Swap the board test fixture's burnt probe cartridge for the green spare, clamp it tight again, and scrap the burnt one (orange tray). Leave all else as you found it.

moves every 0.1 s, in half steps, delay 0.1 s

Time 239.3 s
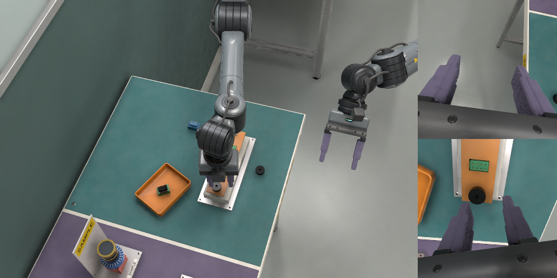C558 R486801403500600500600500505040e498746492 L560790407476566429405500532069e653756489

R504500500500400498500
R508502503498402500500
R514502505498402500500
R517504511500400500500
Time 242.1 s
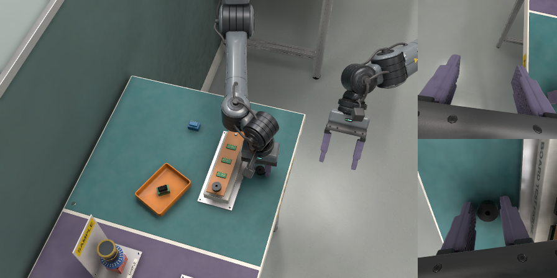C558 R513824423500600500403500522027e500760506 L560790407476566429405500532069e653756489

hold
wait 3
R500496500 L500496500
R500486500e500484500 L500484500e500482498
R500468500e500466500 L500468500e500464498
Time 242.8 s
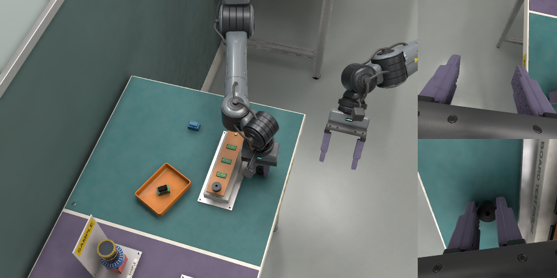C558 R513824423500600500403500522025e500760506 L560789407476566429405500532069e653756489

R500454498e502456498 L500454498e500458500
R500450500e504458498 L500450500e500460502
R500454502e504460500 L500454502e500460500
R500458502e502460500 L500458500e500460500
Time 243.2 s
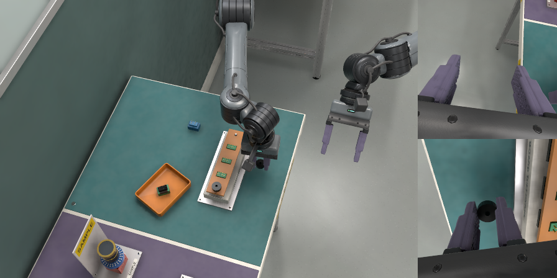C558 R513813423500600499402500522025e501752506 L560779407476566429405500532069e653747489

R500462500e500460498 L500462498e500460500
R500460498e502460498 L500462500e500460500
R498464500e500460500 L500464500e500460500
R500474500e496460500 L500474500e502460500
